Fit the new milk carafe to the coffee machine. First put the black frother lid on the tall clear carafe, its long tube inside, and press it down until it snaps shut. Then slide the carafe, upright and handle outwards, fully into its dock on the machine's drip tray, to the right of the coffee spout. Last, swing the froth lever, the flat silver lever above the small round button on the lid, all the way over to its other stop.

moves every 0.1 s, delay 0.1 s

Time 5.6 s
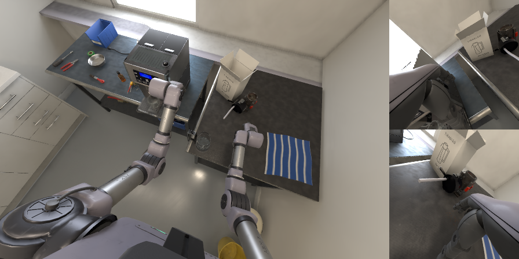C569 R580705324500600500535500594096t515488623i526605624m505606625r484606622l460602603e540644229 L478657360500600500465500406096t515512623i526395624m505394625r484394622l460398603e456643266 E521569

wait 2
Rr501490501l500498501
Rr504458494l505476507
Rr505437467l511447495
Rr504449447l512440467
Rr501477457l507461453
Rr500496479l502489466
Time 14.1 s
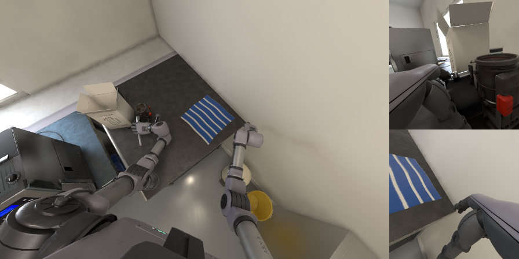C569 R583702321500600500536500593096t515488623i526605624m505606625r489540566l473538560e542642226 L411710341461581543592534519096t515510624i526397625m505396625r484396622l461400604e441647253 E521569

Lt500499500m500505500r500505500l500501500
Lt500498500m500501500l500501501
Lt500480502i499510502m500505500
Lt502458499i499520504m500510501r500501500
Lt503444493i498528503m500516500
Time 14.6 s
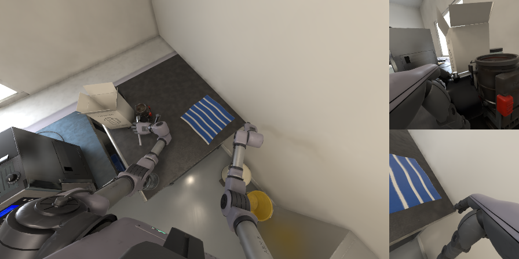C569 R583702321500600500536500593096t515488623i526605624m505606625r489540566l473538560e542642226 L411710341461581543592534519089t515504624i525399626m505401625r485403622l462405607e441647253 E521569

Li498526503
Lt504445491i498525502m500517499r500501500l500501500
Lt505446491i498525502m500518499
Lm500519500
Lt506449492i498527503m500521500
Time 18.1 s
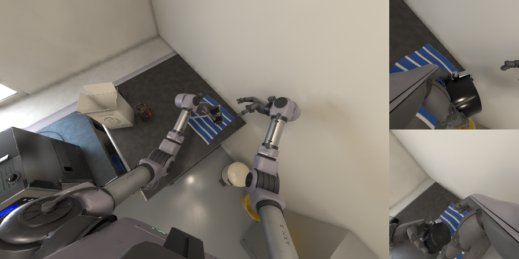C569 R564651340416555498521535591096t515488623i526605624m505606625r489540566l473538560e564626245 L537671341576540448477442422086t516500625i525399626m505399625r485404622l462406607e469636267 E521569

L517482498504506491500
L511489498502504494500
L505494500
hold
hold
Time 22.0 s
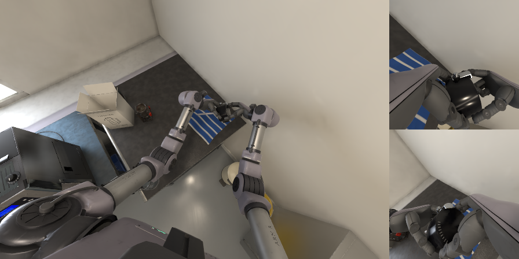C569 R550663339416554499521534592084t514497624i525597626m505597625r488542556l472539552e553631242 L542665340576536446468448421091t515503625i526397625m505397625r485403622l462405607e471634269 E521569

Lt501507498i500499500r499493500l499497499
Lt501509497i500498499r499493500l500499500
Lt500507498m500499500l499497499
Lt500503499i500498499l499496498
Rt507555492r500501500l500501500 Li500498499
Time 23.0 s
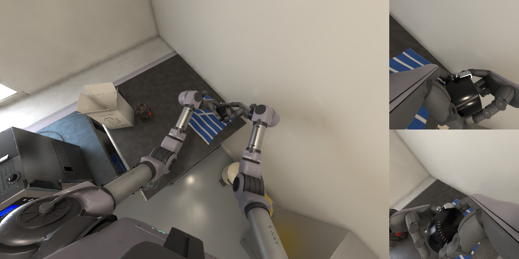C569 R550663339416554499521534592084t515498624i525597625m505597625r488543556l472540551e553631242 L542665340576535445468448421096t515513623i526395625m505394625r484393622l460398603e471634269 E521569

Li500499500
Li500501500
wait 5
R500500500
hold
hold
hold
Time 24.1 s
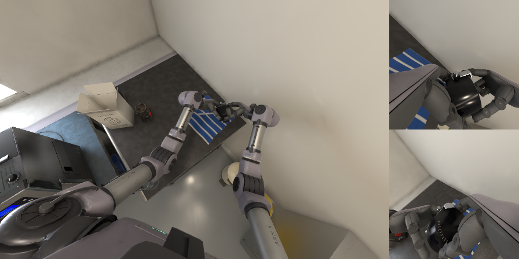C569 R550663340416554500521534592084t515498624i525597625m505597625r488543556l472540551e553631242 L542665340576535445468448421096t515513623i526394624m505394625r484393622l460398603e471634269 E521569

L498499502
L494497505
L489495508
L486493510
L484493511
L484493511
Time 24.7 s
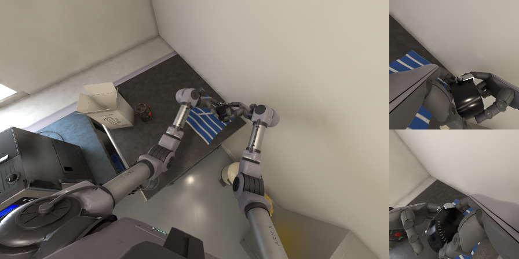C569 R550663340416554500521534592084t515498624i525597625m505597625r488543556l472540551e553631242 L538663343576535445468448421096t515513623i526394624m505394625r484393622l460398603e468634271 E521569

R506497497501500495500 L484493512
R517492493501499487500 L485492512
R530486486502499478500 L486493510
R542479479502500471500 L489495508
R547475472501502469500 L493497505
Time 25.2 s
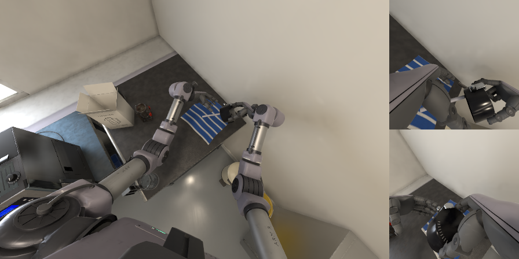C569 R557660336427568500526528592084t515498624i525597625m505597625r488543556l472540551e552632241 L529659349576535445468448421096t515513623i526394624m505394625r484393622l460398603e462633276 E521569

R547472470499503470500 L497498502
R543471467498505473500
R540470464498507475500
R537469460497508477500
R535468457496509479500
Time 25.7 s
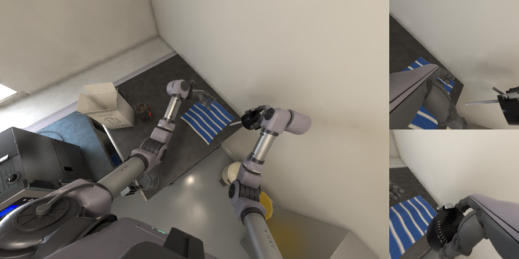C569 R585645317476597503546508589084t515498624i525597625m505597625r488543556l472540551e549637235 L527659350576535445468448421096t515513623i526394624m505394625r484393622l460398603e461632277 E521569

R528471460496509482500
R520478467497508487500
R511486479498505492500
R506493491
hold
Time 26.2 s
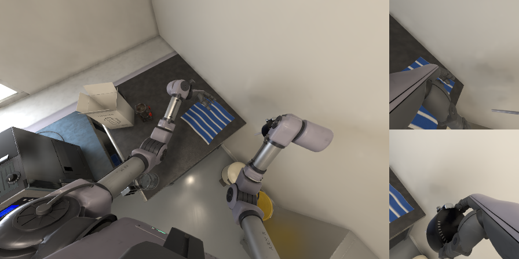C569 R597634301500600501558499582084t515498624i525597625m505597625r488543556l472540551e548638233 L527659350576535445468448421096t515513623i526394624m505394625r484393622l460398603e461632277 E521569

R500500500
hold
hold
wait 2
R500495501e500496501 L500496500e500496500
R500488501e500488501 L500489500e500489500
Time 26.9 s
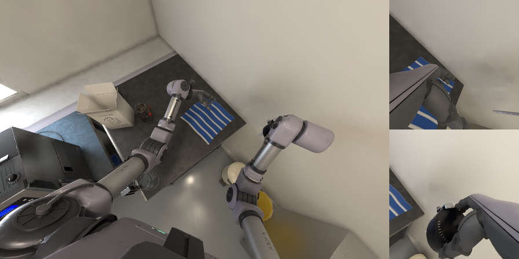C569 R597634301500600500558500582084t515498624i525597625m505597625r488543556l472540551e548638233 L527659350576535445468448421096t515513623i526394624m505394625r484393622l460398603e461632277 E521569

R500480500e500481501 L500481501e500482500
R500478500e500479500 L500479501e500480500
R500481500e500480499 L500482500e500480500
R500488500e500487498 L500489500e500486499
hold
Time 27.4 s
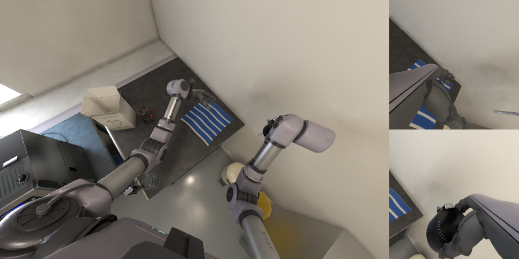C569 R595637302500600500557500582084t515498624i525597625m505597625r488543556l472540551e546642234 L525662351576535446468448421096t515513623i526394624m505394625r484393622l460398603e459636278 E521569

hold
hold
hold
hold
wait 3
B498500503
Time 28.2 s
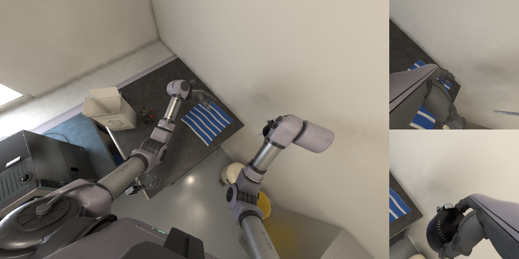C569 R595636302500600500557500582084t515498624i525597625m505597625r488543556l472540551e546641234 L525661352576535446468448421096t515513623i526394624m505394625r484393622l460398603e459635279 E521569

B495501509
R500500500 B491501517
B486501526
B482502534
L500500499 B478503542
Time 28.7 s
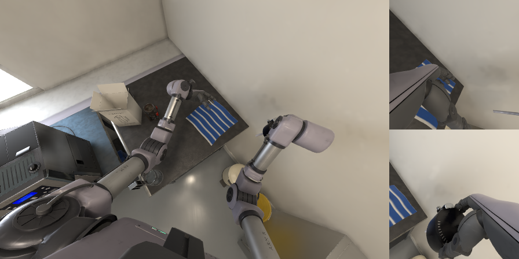C569 R591636302500600500556500583084t515498624i525597625m505597625r488543556l472540551e544640233 L521661351577535446469448421096t515513623i526394624m505394625r484393622l460398603e457634278 E521569

B474503549
B470502555
B467502562
B464503567
B461503572
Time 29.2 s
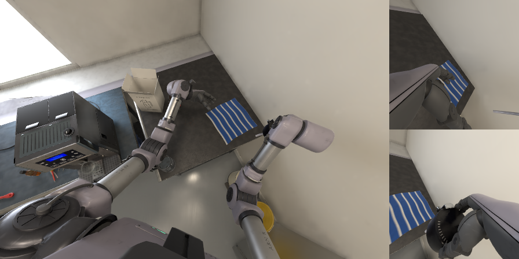C568 R587634306500600500554500584084t515498624i525597625m505597625r488543556l472540551e541638235 L515659352579535449472448420096t515513623i526394624m505394625r484393622l460398603e452632275 E521569

B459503577
B458503579
B457503580
B457503581
B456502582
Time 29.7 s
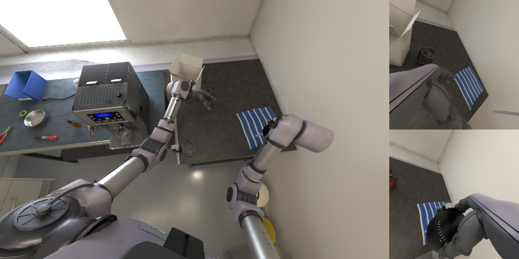C568 R583632303500600500552500586084t515498624i525597625m505597625r488543556l472540551e539636232 L511657348580535451473448419096t515513623i526394624m505394625r484393622l460398603e449631270 E521569

B456502582
B456503582
B458503579
B459503577
B461503573
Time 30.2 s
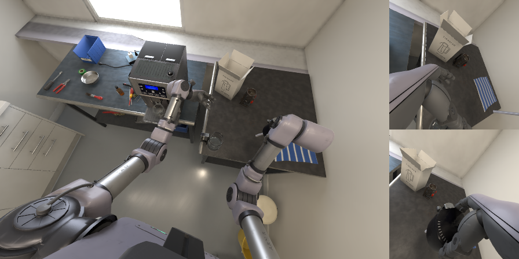C569 R587635305500600500552500585084t515498624i525597625m505597625r488543556l472540551e542639234 L515660350579535450473448419096t515513623i526394624m505394625r484393622l460398603e453633273 E521569

B464503568
B466502565
B468502559
B472503552
B477503544
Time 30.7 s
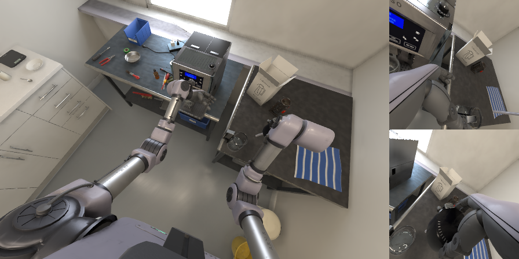C569 R592636301500600500556500583084t515498624i525597625m505597625r488543556l472540551e545640233 L521661350577535447469448420096t515513623i526394624m505394625r484393622l460398603e458634277 E521569

Rt504554492i498471500 B480502537
B485501528
B489501521
B493501513
hold
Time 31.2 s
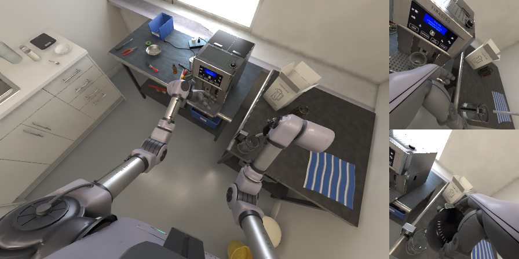C569 R594638298500600500557500582084t515498624i525597625m505597625r488543556l472540551e545642230 L524663347576535446468448421096t515513623i526394624m505394625r484393622l460398603e458636274 E521569

hold
hold
hold
hold
hold
hold
